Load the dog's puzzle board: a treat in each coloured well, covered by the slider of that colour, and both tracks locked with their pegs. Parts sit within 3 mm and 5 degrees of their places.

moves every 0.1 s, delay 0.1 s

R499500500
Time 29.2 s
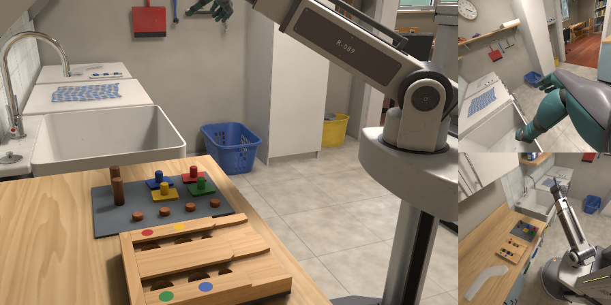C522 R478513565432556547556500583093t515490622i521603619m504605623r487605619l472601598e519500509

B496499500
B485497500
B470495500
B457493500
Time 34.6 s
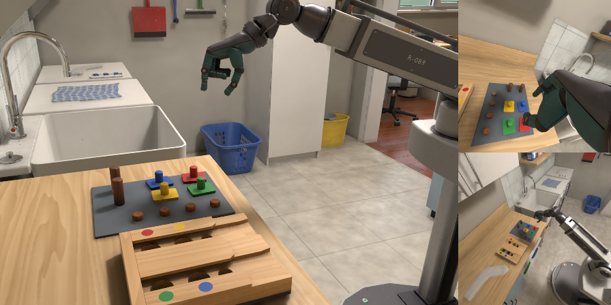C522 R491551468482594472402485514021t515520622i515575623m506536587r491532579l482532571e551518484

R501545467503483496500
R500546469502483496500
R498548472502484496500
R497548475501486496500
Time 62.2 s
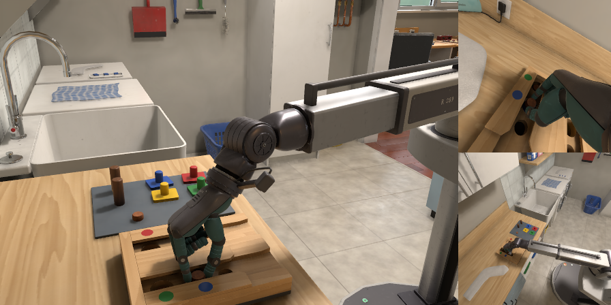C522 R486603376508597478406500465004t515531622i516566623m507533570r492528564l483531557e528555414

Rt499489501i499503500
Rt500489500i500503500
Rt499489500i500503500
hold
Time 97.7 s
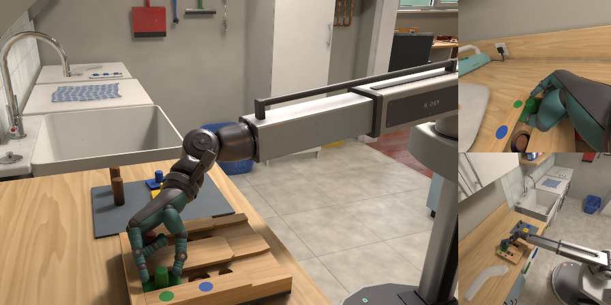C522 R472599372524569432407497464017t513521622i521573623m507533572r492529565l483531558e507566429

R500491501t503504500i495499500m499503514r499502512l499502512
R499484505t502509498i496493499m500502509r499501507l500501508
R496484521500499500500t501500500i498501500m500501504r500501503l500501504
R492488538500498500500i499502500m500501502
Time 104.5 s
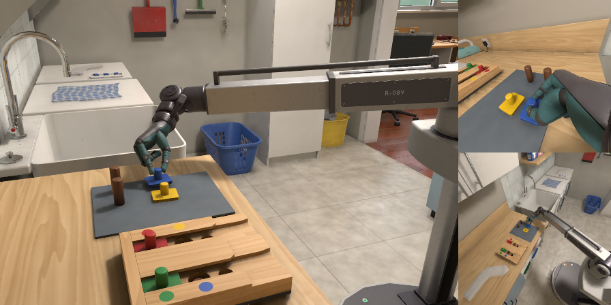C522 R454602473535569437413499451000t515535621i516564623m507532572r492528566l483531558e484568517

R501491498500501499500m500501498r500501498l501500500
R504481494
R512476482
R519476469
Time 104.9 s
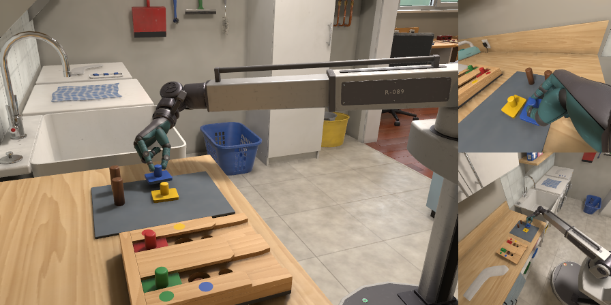C522 R454598472535569437413500452000t515535621i516564623m507533570r493529565l483531557e485565516

R525483459500501500500
R528491455500502500500
R530495454500502500500
R531498454
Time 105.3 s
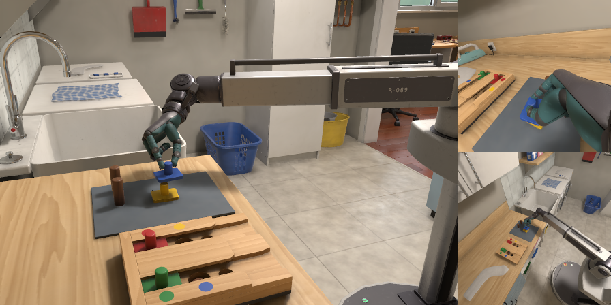C522 R464591456534569436412500453000t515535621i516564623m507533570r493529564l483531557e496558502

R532500454499501500500
R533500456499502500500
R535500457
R536500459500501500500
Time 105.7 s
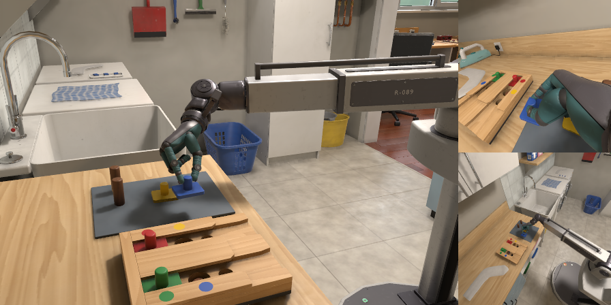C522 R476590438533569436411500455000t515535621i516564623m507533570r493529564l483531557e511558485

R538500459500501500500
R538499461499502500500
R539499462
R540500463499501499500
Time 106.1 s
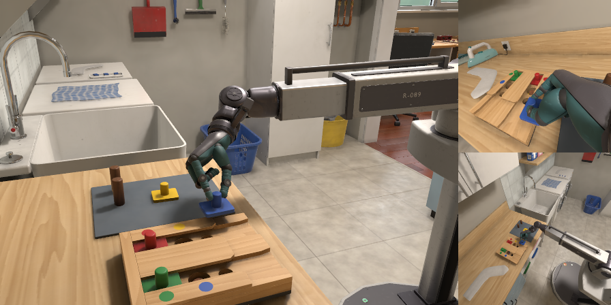C522 R494590418531569435410500457000t515535621i516564623m507533570r493529564l483531557e528558470

R542501464500501499500
R541501465500501500500
R539503467499501500500
R536505470499501500500
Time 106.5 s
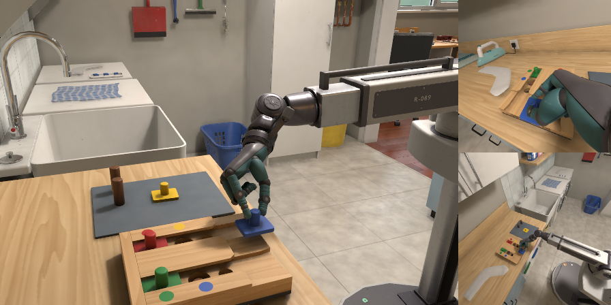C522 R510590404530569434409500459000t515535621i516564623m507533570r493529564l483531557e545558457

R526507478500501500500
R515507487
R507505494
hold
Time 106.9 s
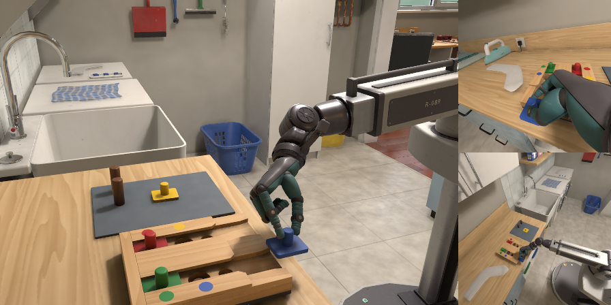C522 R524593392529569433408499460000t515535621i516564623m507533570r493529564l483531557e557560449

hold
hold
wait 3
R498500502
hold
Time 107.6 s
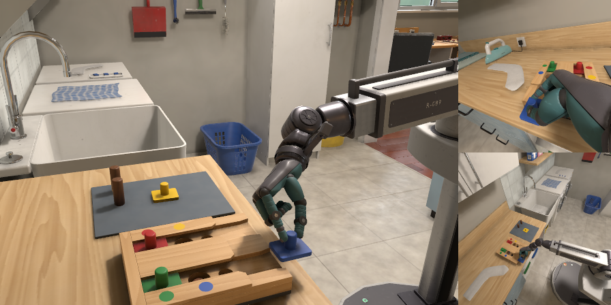C522 R525594391529569433408499460000t515535621i516564623m507533570r493529564l483531557e557560448

hold
hold
R499508500500501499500
R497514499501501498500
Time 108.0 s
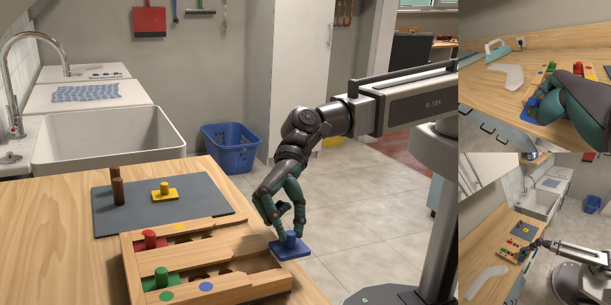C522 R525594391529569433408499460000t515535621i516564623m507533570r493529564l483531557e557561449

R487512496
R476506492501500499500
R471503490
R469502490
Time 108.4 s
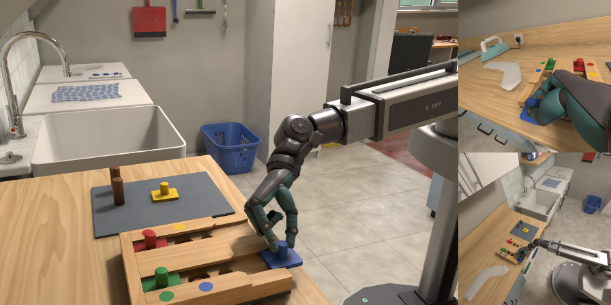C522 R520598389530569434408502461000t515535621i516564622m507533570r493529564l483531557e552564446

R465502488
R462501487
R460501486
R459501485
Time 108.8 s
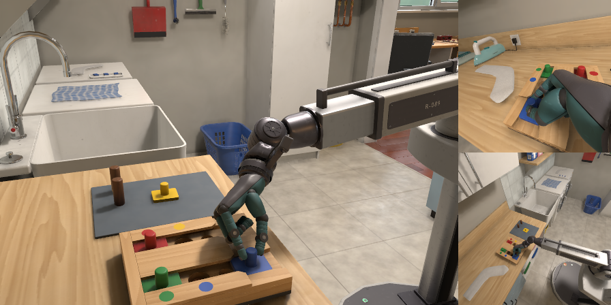C522 R506598384530569434408502460000t516535621i516564622m507533570r493529564l483531557e538564441

R463500487
R470500490
R478500493
R484500495
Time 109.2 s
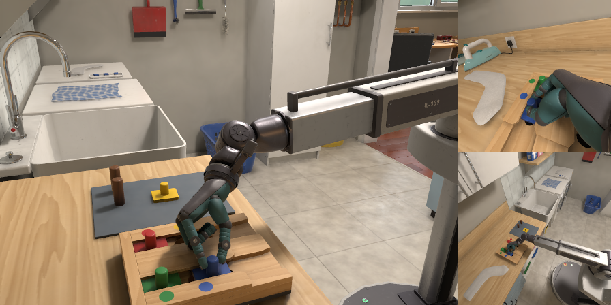C522 R492598379530569434408502460000t515535621i516564622m507533570r493529564l483531557e523564435

R491500498
R497500500
hold
hold
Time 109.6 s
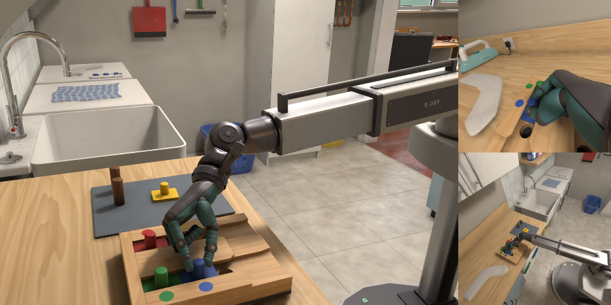C522 R487598377530569434408502461000t515535621i516564622m507533570r493529564l483531557e519564434

Rt498495499i500503500r499500498
Rt498492500
Rt498490500i499503500
Rt498489500i499504500
Rt498494500i501503500
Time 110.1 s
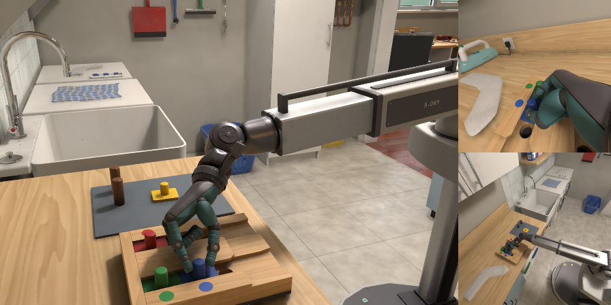C522 R486598377530569434408502461007t513528621i516566622m507533570r492529564l483531557e519564434

Rt499498500i502503500
Ri502503500
Ri502504500
Ri502505500
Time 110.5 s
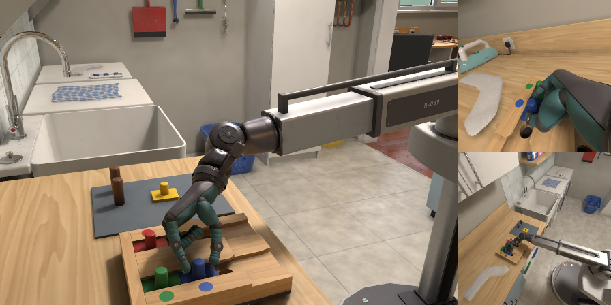C522 R486598377530569434408502461014t512522621i517570623m507533570r492529564l483531557e519564434

Ri502505500
Ri502503500
Ri502501500
R499499501t503499501i496500501m499504517r499503514l499502514
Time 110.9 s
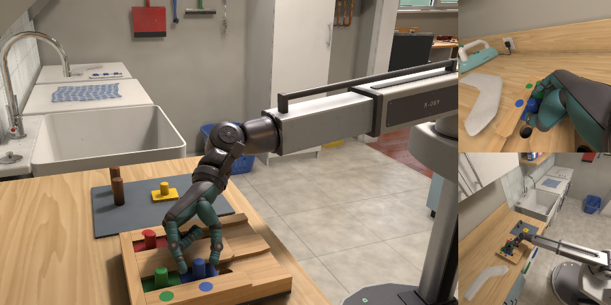C522 R486598377530569434408502461017t512523621i519576623m507533570r492529564l483531557e519564434

R499492502t503500500
R498485507t503505500i496494500m499503512r499502509l500501510
R492487523500501500500t501500500i498504499m500501504r500501503l500501504
R486493539500502500500i499502500
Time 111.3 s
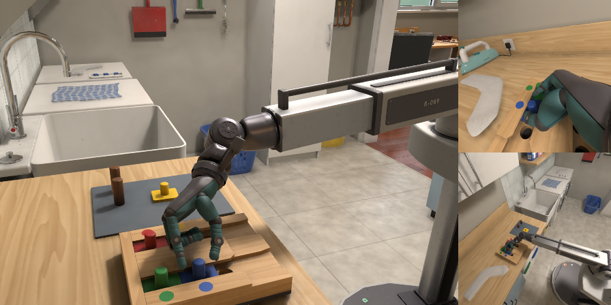C522 R486596377530569434408502461019t514522622i516576623m506536585r491531577l482532568e519562435

R483497549500502500500i500499500
R482498553500502501500t500503500i500492500r500500499
R482499553t501510498i501486498m500499497r500499496l501499498
R482500553500502500500t500499501i500500499m500501500r500500499l500500501
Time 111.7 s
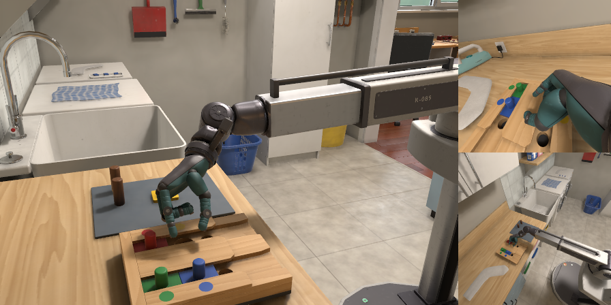C522 R480593397527569433407501463017t515523622i515573623m506536587r491532578l482532570e515560451

R482500552500502500500t500496501i500504500m500501501
R482500551500502500500r500500501
R481500552500502500500m500500501
R482501552
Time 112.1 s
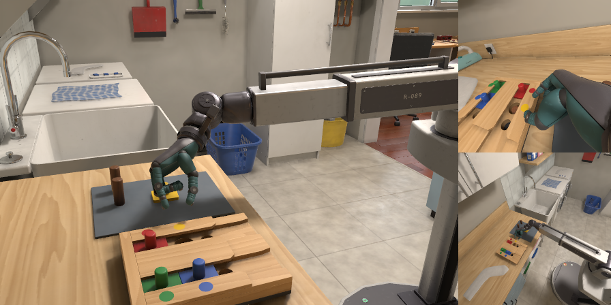C522 R472593420525569432406501466017t515523622i515572623m506537587r491532578l482532570e510560470

R483502552501502501500
R482502551
R483504550500502500500
R485507544500502500500
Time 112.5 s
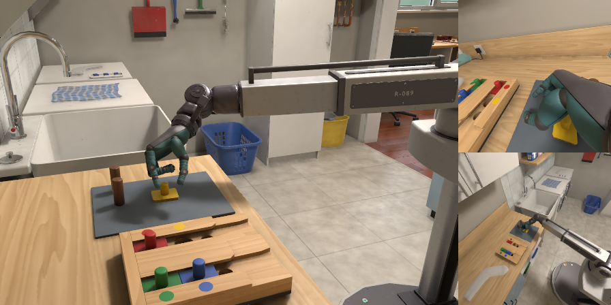C522 R465594442523570432405500469018t515522622i515573623m506537587r491531578l482532571e504560488

R489509532
R493509518
R497506508
R499502502
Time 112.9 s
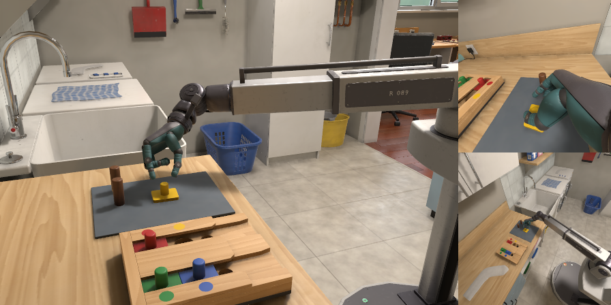C522 R460597456521569431405500470018t515522622i515573623m506537587r491531578l482532571e500563500

hold
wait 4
R500501500
hold
R500500500
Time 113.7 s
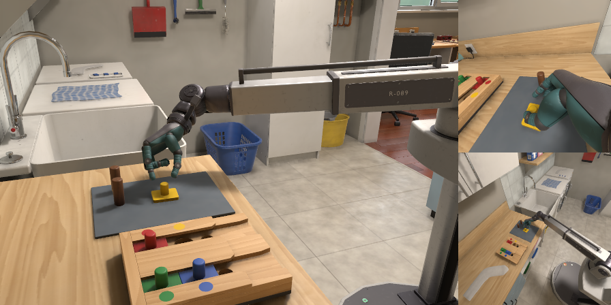C522 R460598457521570432405500470018t515522622i515573623m506537587r491531578l482532571e500564501

hold
hold
R500506500
R500512500
R499514500
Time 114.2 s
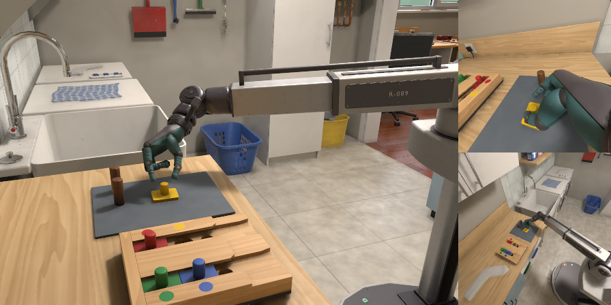C522 R460599457521570432405500470018t515522622i515573623m506537587r491531578l482532571e500565501

R499513501
R499507501
R500502500
hold
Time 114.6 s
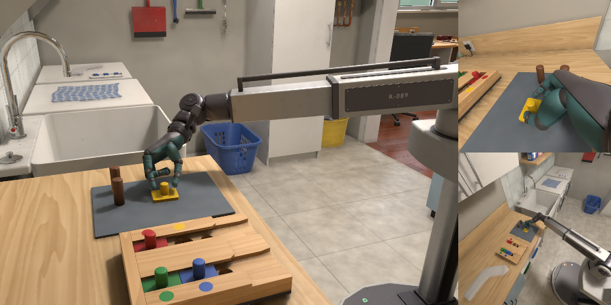C522 R460604457522570432405500470018t515522622i515573623m506537587r491531578l482532571e500569501

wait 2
Rt500505500i500498500
Rt500506500i500496500
Rt500506500
Rt500505500i500496500
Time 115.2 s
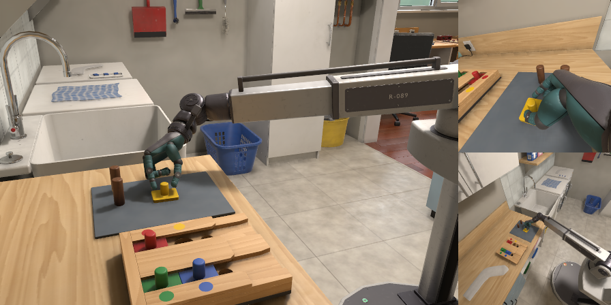C522 R460604457521570432405500470013t515526622i515571623m506537587r491531578l482532571e500569501

Rt500505500i500496500
Rt500505500i500495500
Rt500505500i500495500
Rt500505499i501495499
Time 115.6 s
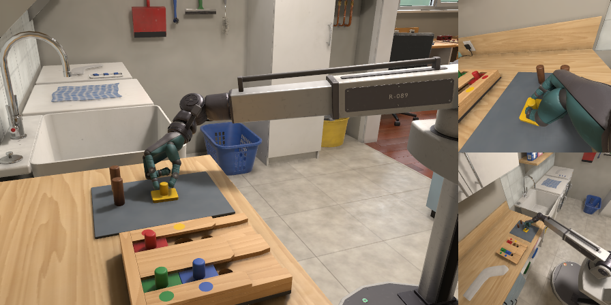C522 R460604457521570432405500470005t515532622i515566623m506537587r491531578l482532571e500569501

Rt500503498m500500499
Rt501509496i501491498m500499497r500499497l501500498
Rt502514495i502486497m500498496r500499496l502499496
Rt502515495i502485497m500498496r500499496
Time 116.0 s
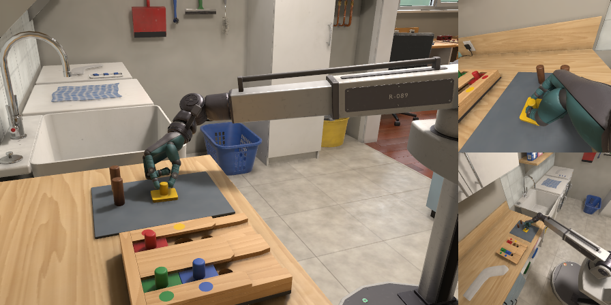C522 R460604457521570432405500470002t515533622i516564622m506536586r491531578l482532570e500569501

Rt501514495m500498496r500499496l502499496
Rm500498496r500499496l502499496
R499498500m500499496r500499496l501499496
R499495500i502487497m500499496r500499496l501499496
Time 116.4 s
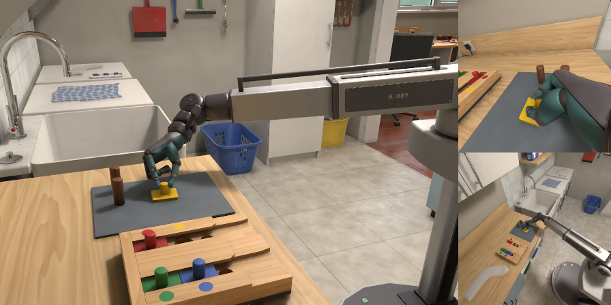C522 R460604457521570432405500470000t515533622i516563622m506534581r492530573l483531564e500569501

R500494500m500499496r500499496l501500497
Rm500499496r500499496l501500497
Rt502515494m501499496r500499496
Rm501499496r500499496l500501498
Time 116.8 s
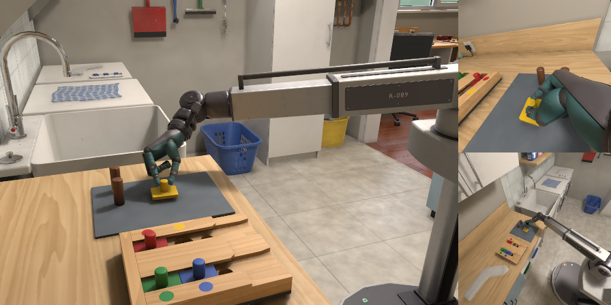C522 R460602457521570432405500470000t515533622i516562622m506533576r492529569l484530560e500567501

hold
Rm500500497r500500497l500501499
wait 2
R502491499i501488497m500501499r500501498
R507483497
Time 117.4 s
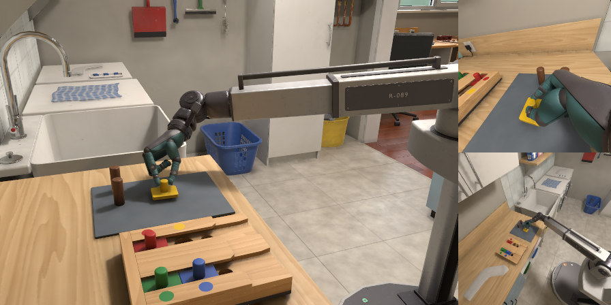C522 R460602457521570432405500470000t515533622i516562622m507532571r492528566l483531557e500568501

R519479491
R532481485
R543486480500499500500
R547493479
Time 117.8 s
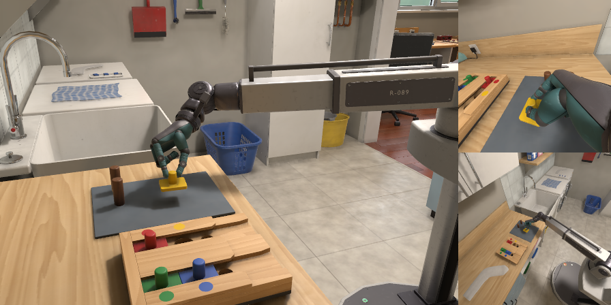C522 R468594453521570432404500470000t515533622i516562622m507533570r492529565l483531557e508561497

R547497477
R547499475499498500500
R545501472
R542501469500498499500
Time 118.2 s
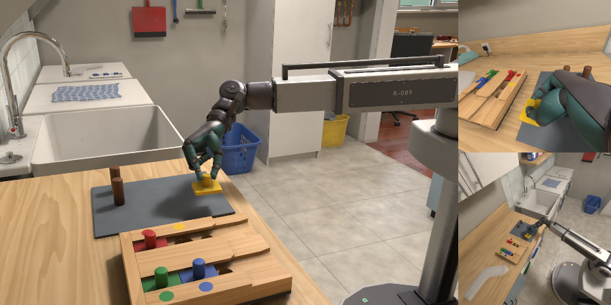C522 R488592443522570432405500469000t515533622i516562622m507533570r492529565l483531557e528559489

R539500465500498499500
R536500463500498500500
R532501463500498500500
R528501464
